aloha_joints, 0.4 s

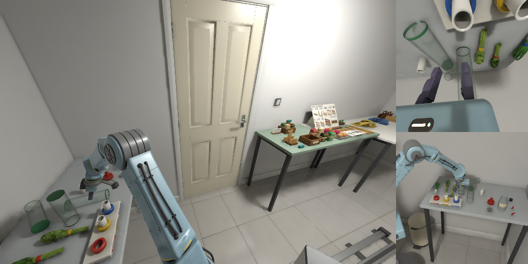R joints 14 37 14 92 3 47 -82, 652 17 992, 23 30 -93, -82 57 -1, 40. Torso joints 522. Base. Camera -11 107 1541, 49 -76 -43, -84 -54 0
[0.236, 0.642, 0.243, 1.600, 0.055, 0.829, -1.423, 0.55, 0.522, 0.000, 0.000, 0.000]

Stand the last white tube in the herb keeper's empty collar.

[0.354, 0.880, 0.372, 1.291, 0.183, 0.829, -1.561, 0.55, 0.522, 0.000, 0.000, 0.000]
